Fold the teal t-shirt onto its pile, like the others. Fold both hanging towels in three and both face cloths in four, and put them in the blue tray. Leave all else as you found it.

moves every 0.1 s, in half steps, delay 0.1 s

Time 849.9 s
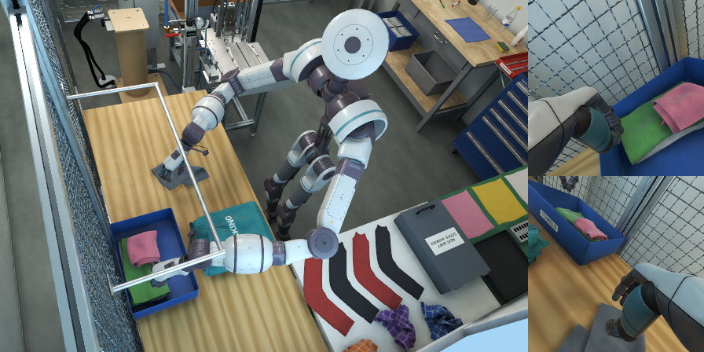C556 R461898501498600498425497433040t521527653i530588655m506588654e524854626 L467877368492600496593509537000t520448651i532436654m505438653e611817390

Lm500498501
R500504500t500502500i500499500
R500510498500498500500t500506500i500497500m500499500 Lt501495499i500504499m500502500
R500518494500496500500t500502500i500499500m500499500 Lt503483494i499512495m501506497
R498526492500494500500t500499500 Lt504473488i498519491m501510495
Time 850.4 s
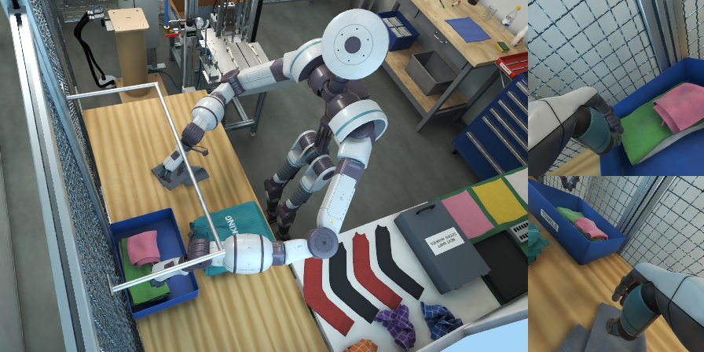C556 R461900500498600498426497433036t521531653i530587655m506588654e524854626 L467877368492600496593509537000t520449651i531436654m505436654e611817390

R498530492500494500500 Lt503479491i498514493m501507496
R498530494500494500500 Lt502488495i497507497m500504498
R500526492 Lt501499499i496498501m500502499
R500522494500496500500 Lt501506502i498496502m500499500
R500514496 Lt501508502i499496502m500499501
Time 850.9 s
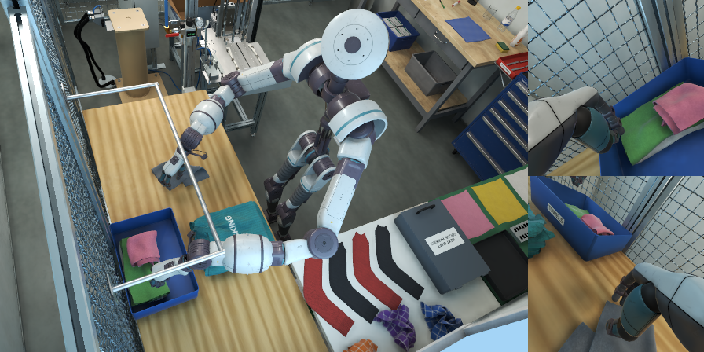C556 R461907498498600498429497429038t521528653i530587655m506587654e525856624 L467877368492600496593509537000t519443649i532439653m505437654e611817390

R500506498 Lt501507502i500496502
Lt500507501
Lt500503501
Lt501490497i499508497m500504498
R500504500 Lt504477491i499516492m501508495
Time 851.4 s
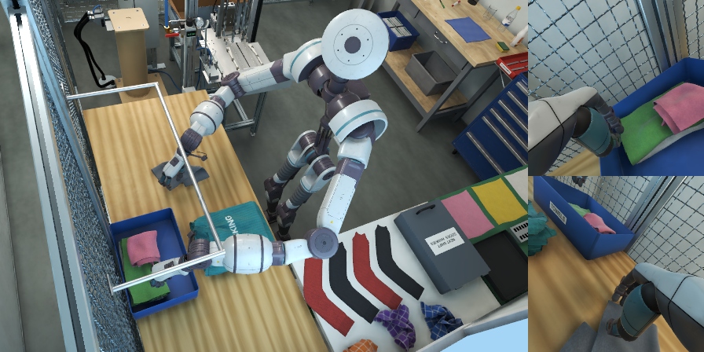C556 R461908498498600498430497429038t521528653i530587655m506587654e525856624 L467877368492600496593509537000t519451651i532435656m505436655e611817390

R498512500 Lt504472488i497519490m501509495
R498520500 Lt503481492i498512494m501506497
R498522500 Lt502491496i498505498m500504498
R500518500 Lt502499499i500501500m500502499
R500510500 Lt500506502i498496502m500499501
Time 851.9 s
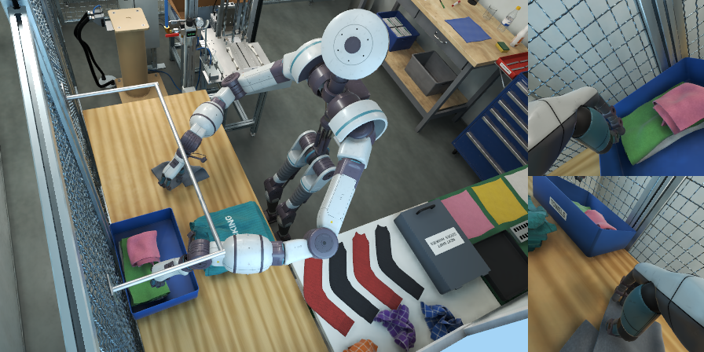C556 R461912498498600498430497429038t521528653i530587655m506587654e526857623 L467877368492600496593509537000t519443649i534440653m505437654e611817390

R500506500 Lt500507502i499496502m500498501
Rt500501500
R500506502m500501500
Lt501496499i499504498m500502499
R500506500 Lt503483494i498512494m501506496
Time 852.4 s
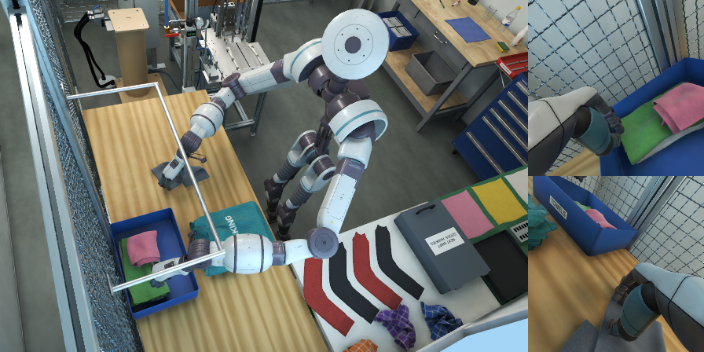C556 R461913498498600498430497429038t521529653i530587655m506587654e526857623 L467877368492600496593509537000t519450651i533435655m505435655e611817390

Rm500500501 Lt505472489i497518491m501510495
Lt504476490i498515493
Lt503487495i496508497m501505498
Lt501500500i496498501m502502499
Rm500501500 Lt500507502i497495502m501500500
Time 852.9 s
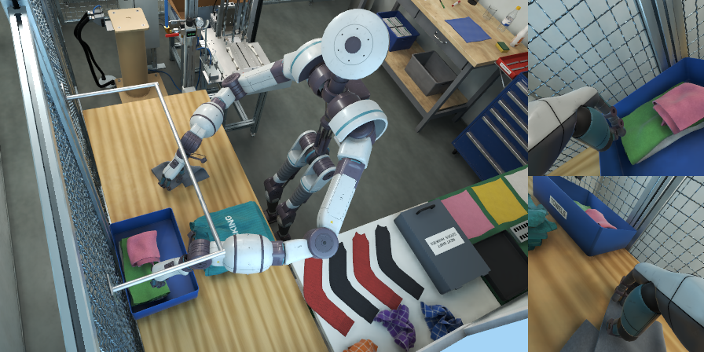C556 R461913498498600498430497429038t521529653i530587655m506587655e526857623 L468877368492600496593509537000t520438647i534442652m504438653e611817390

Lt499513504i499494503m500498501
Rt501501500 Lt499513503i501495502
Lt499512503i501495502
Rt500503500i500497500m500497500 Lt498512502m500498501
R498506498t500505500i500495500m500495500 Li502494502
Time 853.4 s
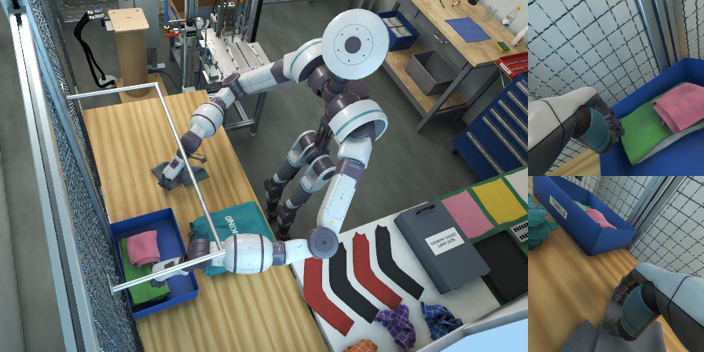C556 R461913498498600498430497429038t521529653i530587655m506587654e526857623 L467877368492600496593509537000t519441647i533440654m505438654e611817390

R496506496 Lt498511503i502493502
R494506496t500505500i500495500m500495500 Lt497511503i503492502m499496502
Rt500505500i500495500m500495500
R496506496i500495500m500495500
R496506496t500505500i500495500m500495500
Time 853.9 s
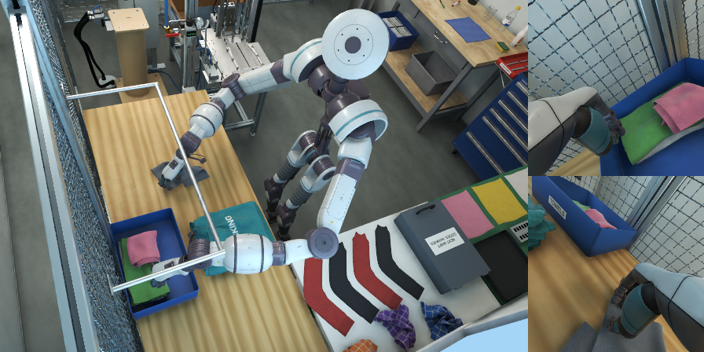C556 R460913497498600498430497429026t521533653i530579655m506580654e526857622 L468877368492600496593509537000t519442646i533441654m504438653e611817390

R494506496t501505500i500495500m500495500 Lm499496502
R494506496t501506500i500495500m500495500
R496506496t500506500i500495500m500495500 Lt502490497i500503499m501504498
R496506496t500506500i500495500m500496500 Lt505477492i498511495m501508496
R496506496t500507499i500494500m500495500 Lt506472489i497514492m502510494
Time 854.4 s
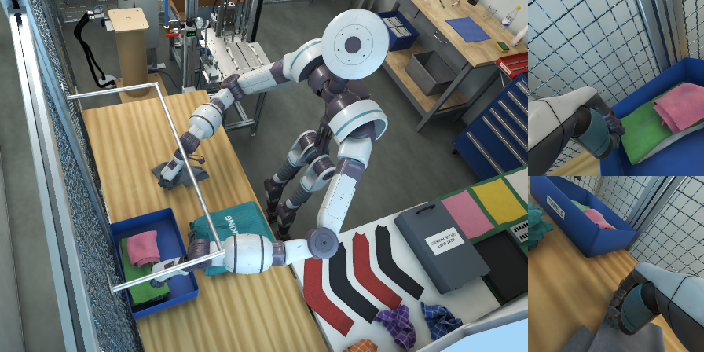C556 R459913496498600498430497429012t521539654i530572655m506572654e525857621 L467877368492600496593509537000t517447648i534441654m504436655e611817390

R496506496t500507499i500494500m500495500 Lt504480492i498509495m502508496
R496506496t500507499i500494499m500495500 Lt503491496i498500499m502505497
Ri500493499m500495500 Lt501499500i499495502m501504499
R498506500t500501500i500494499m500495500 Lt499506502i499492503m501502499
Rm500495500 Lt499511504i500491504m501500501
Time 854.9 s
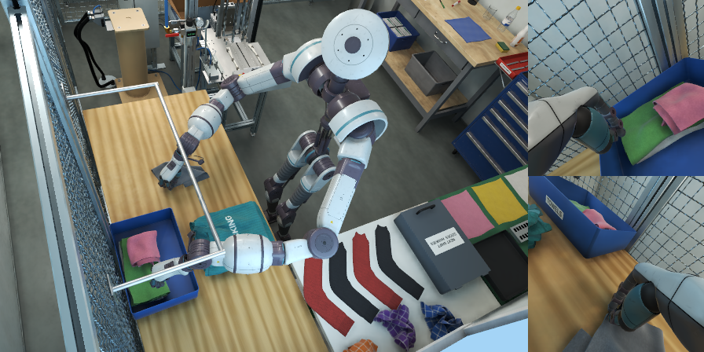C556 R458913495498600498430497429001t521544654i530565655m506565655e525857620 L467877368492600496593509537000t518439647i534443653m504435655e611817390

Rt501508498i500495498m500498499 Lt499511503m501500500
R500508502t502522493i499487495m501495497
Rt504533487i498480491m501491495
Rt504536485i498477490m501490495 Lt501497499i499504499m500502499
Lt503483495i498512495m501506497
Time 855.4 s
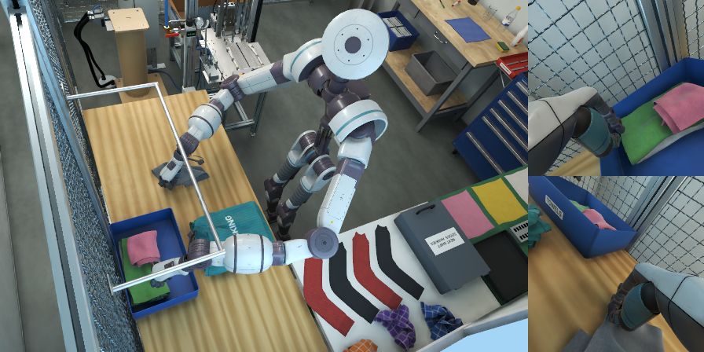C556 R458913495498600498430497429000t521546653i533561654m506563654e525857620 L468877368492600496593509537000t517450650i534435656m505435655e611817390

Ri495481491 Lt505473489i495519490m501510494
Ri497479490 Lt504477491i498514493m501509496
Rt506534486m501489495 Lt503488495i498506497m501506497
Lt501498499i498498501m502503498
Lt500506502i498493503m501501499
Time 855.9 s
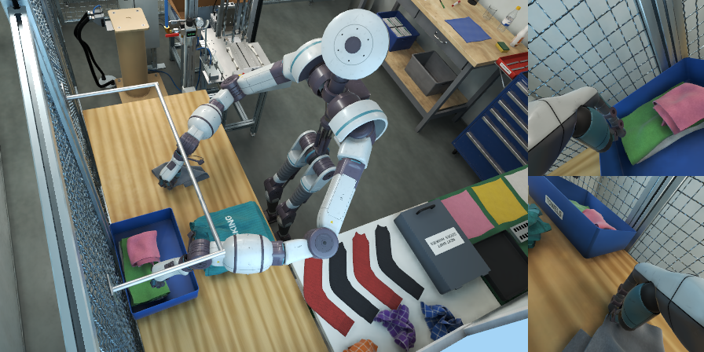C556 R458913495498600498430497429000t520546653i531561655m507563654e525857620 L467877368491600496593509537000t519438647i534445651m504436654e611817390

Rt505534485 Lt499511503i500492503m500499500
R500496502 L500496506t499514504i501491504m500497501
R498480504 L500490518498500502500t499523504i503483504m499489501
R492460512498500500500 L500482540t499532504i502473504m499483502
R488444520 L501480566500500504500t500526502i502479501m501485500
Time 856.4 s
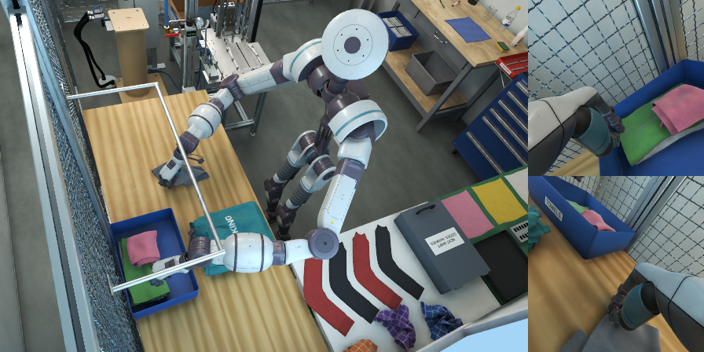C556 R457910496498600498430497429000t520546653i531562655m507564654e524857620 L467876370491599496592510537005t518455651i535430656m504429655e611817390

R486442524500500502500 L501480582500500504500t501514501i500485500m501485500
R482448524502500502500 L499488586t502505501i498493499m501491499
R480456522502500502500 L495492584500502500500i497497499m501494500e496506504
R478464524504502502500 L493494584500502500500i497499499e492506506
R480470526504502502500 L493494584500502500500t501499501i498500499m501500500e490510508
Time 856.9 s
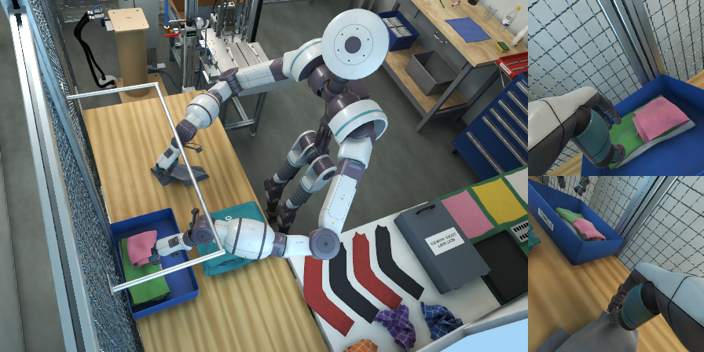C556 R453896502496600498430496429000t520546653i531562655m507564655e521851625 L467871391488599495592513536042t519474652i533411656m505411655e613819390

R480470524504502502500 L495496586500504500500i498500499e486512512
R480474526504502502500 L495496586500504500500t501499500e484514512
R478476526504502502500 L493496586e480514514
R480486528504502502500 L493502586500502500500t502499500i499501499e478516516
R476486526502504502500 L491500586i499501500
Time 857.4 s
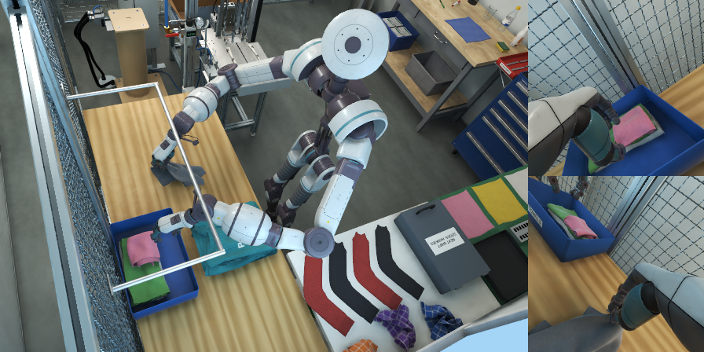C556 R447890509494600502429497430000t520546653i531562655m507564655e519847629 L466870414487599495593514534041t520473653i531411655m506411655e609822393

R476486526 L491500586500502500500
R478492528500504500500 L493508586502504500500
R478492530500506500500 L493508586
R478492528500506500500 L491508584500502500500e466514526
R476492528500504500500 L491510584500502498500
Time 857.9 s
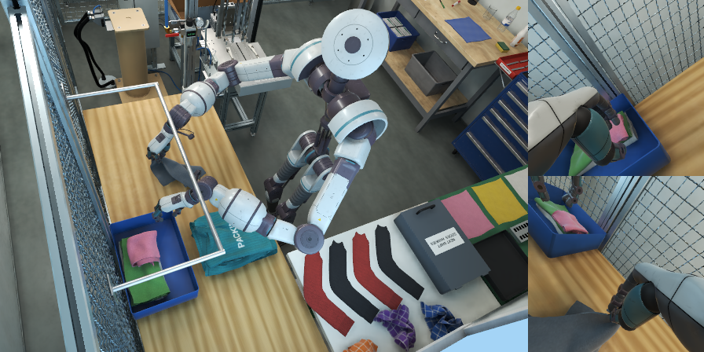C556 R441886516493600503426496433000t520546653i531561655m507564655e518844633 L463871437486599495594514532040t521472653i530412655m506411655e602827399

R476494528500504500500 L491512584500504498500
R480498526500504500500 L491514574
R484500520 L493510556
R490498510500502502500 L496504534
R496500502 L500504514
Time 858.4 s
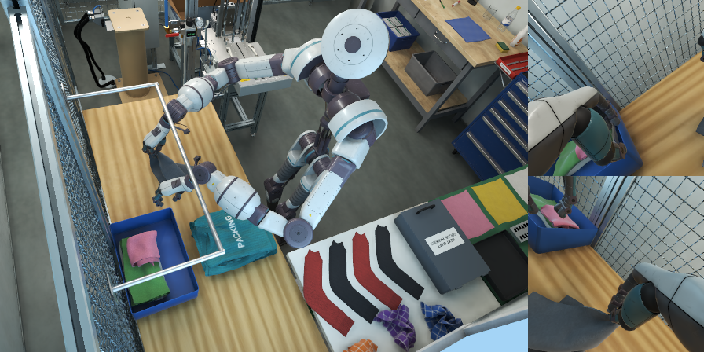C556 R435885523493600503424496435000t520546653i531561655m507564655e518842636 L461873455487599496594514531040t522472653i530412655m506411655e594832406

hold
hold
hold
hold
L502506512500498500500t500499500i500502499m500503499
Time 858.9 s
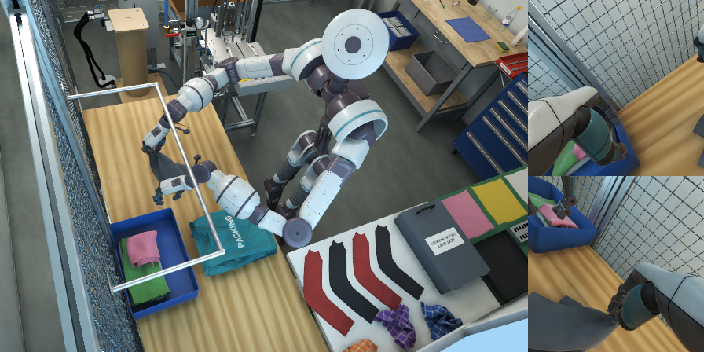C556 R435885522492600503424496436000t520546653i531561655m507564655e518842636 L461873456487599496594514531040t522472653i530412655m506411655e593832407

L506514524500496498500i500503499m500502499
L510524540500494498500t500494499i500505499m500503499e486514518
L509530548502490496500t500501500i500499500m501500500
L509532554502490496500t500497500i500501500m500502500
L509534552502490496500t500502501i500498501m500500501
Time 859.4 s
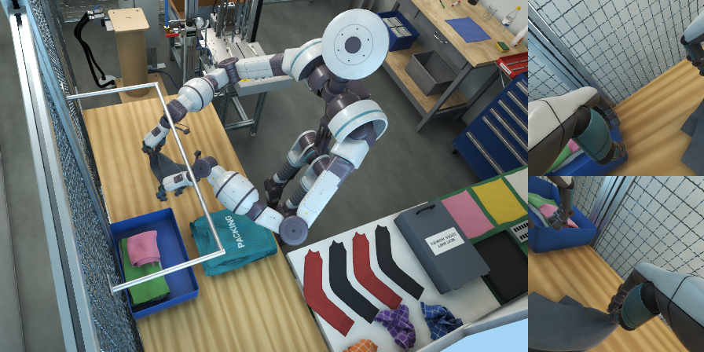C556 R435886522492600503424496436000t520546653i531561655m507564655e518842636 L463879465489599496593511536035t522470653i530415654m506414654e591836411

L507536552500488496500
L507538552500488494500t500501500m500499500
L505538552502490496500e478522538
L505538550502490496500
L505540548500490498500
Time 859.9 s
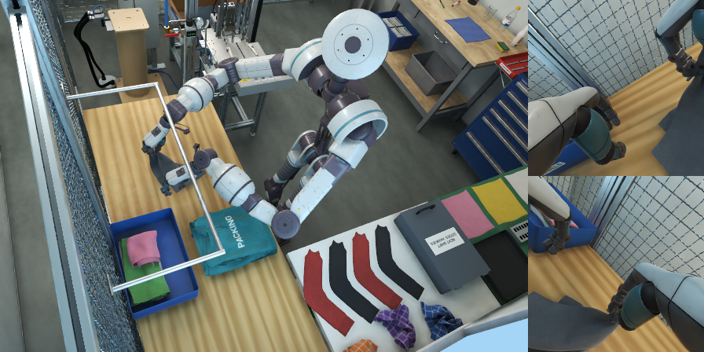C556 R435885522492600503424496436000t520546653i531561655m507564655e518842636 L465888478493600497589507545036t522470653i530414655m506414655e586843421

L505542550500490498500
L503542548500490498500
L501542546502490498500
L503546544502488498500e485522542
L502546538500488498500
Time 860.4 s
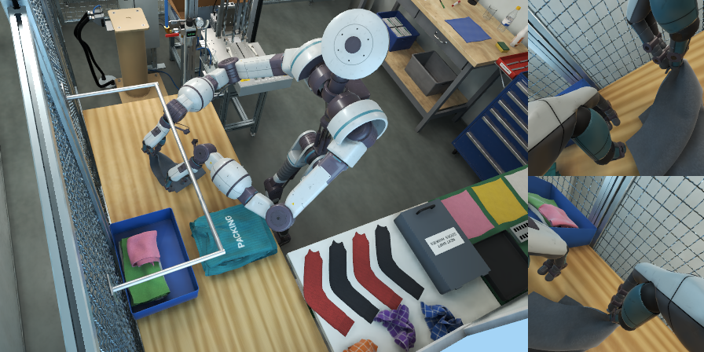C556 R435885522492600503424496436000t520546653i531561655m507564655e518842636 L466900491496600498584504554036t522470653i530414655m506414654e582850432

L502540528500490498500
L502532518500494500500
L502516508
hold
L500500500
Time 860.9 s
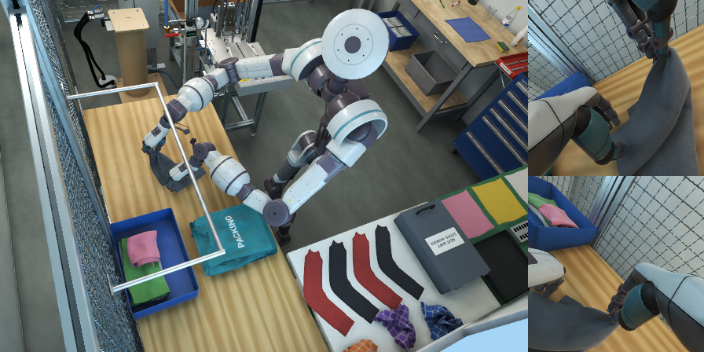C556 R435885522492600503424496436000t520546653i531561655m507564655e518842636 L467908496497600498581504559036t522470653i530414655m506414654e580855440

hold
hold
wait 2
L502504500
L504512502
L506518502
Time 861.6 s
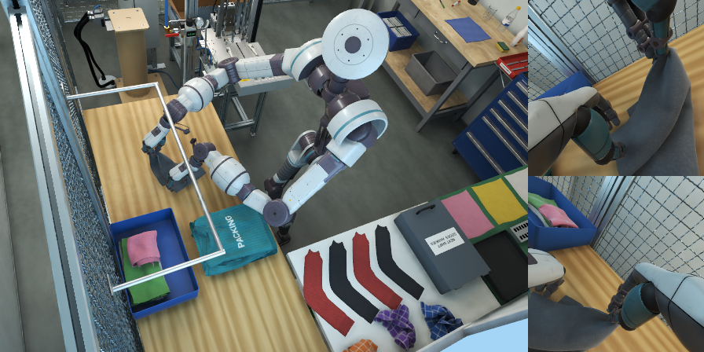C556 R435885522492600503424496436000t520546653i531561655m507564655e518842636 L467908497497600498581504559036t522470653i530414655m506414654e580855440

L506520502
L504516502
L504512502
L502510500t500502501
L500508500
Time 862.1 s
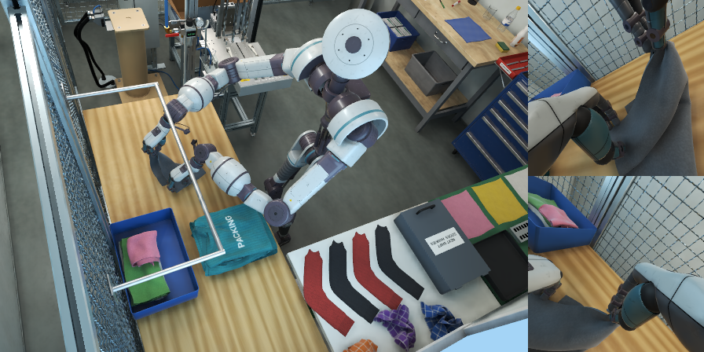C556 R436885522492600503424496436000t520546653i531561655m507564655e518842636 L468910497497600498581504559034t521468652i530414655m506414654e581856440

L500506500t500504502
Lt500504501
Lt500505501
L502506498
Lt500506501
L502506500
Lt499506501
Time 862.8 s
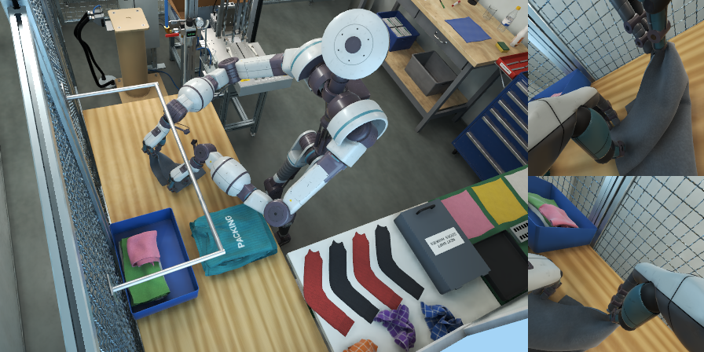C556 R435886522492600503424496436000t520546653i531561655m507564655e518842636 L468910497497600498581504559035t522468653i530414655m506414654e582856440

Lt499507501
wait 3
Lt500498500i500505500m500503500
Lt500495500i500506500m500505500
Lt500495500i500506500m500505500
L500506500t500495500i500506500m500505500
Lt500495500i500506500m500505500
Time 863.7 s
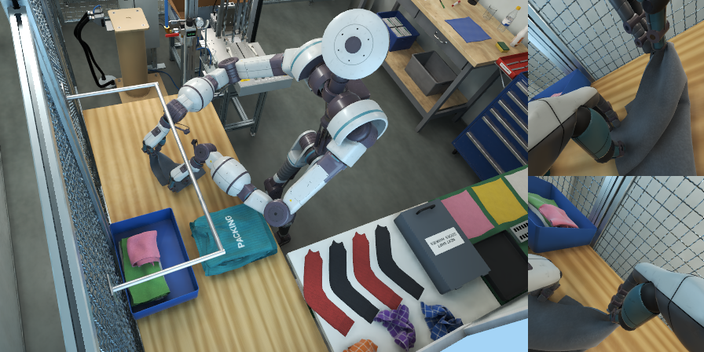C556 R435885522492600503424496436000t520546653i531561655m507564655e518842636 L468910497497600498581504559029t521468654i530419655m506418654e582856440

Lt500494500i500507500m500505500
Lt500494500i500507500m500505500
Lt500493500i500507500m500505500
Lt500493499i500507499m500505500
Lt501493499i500507499m500505500
